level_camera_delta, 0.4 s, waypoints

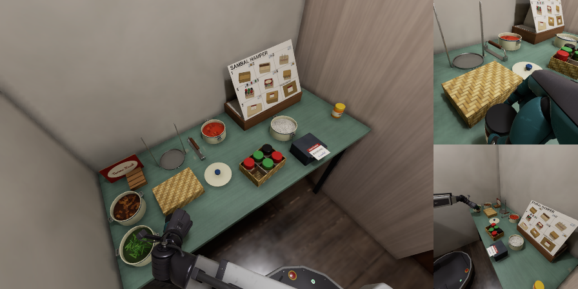R -246 729 242, -47 84 27, 50 1 87, 22, tips 15 16 122, 15 75 123, 7 32 71, -8 28 65, -17 31 57. Base. Camera 847, -8 77 63, 99 11 0

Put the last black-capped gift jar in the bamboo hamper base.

R580468552500533500485t501514497i502485498m500501499r500501498l501500500
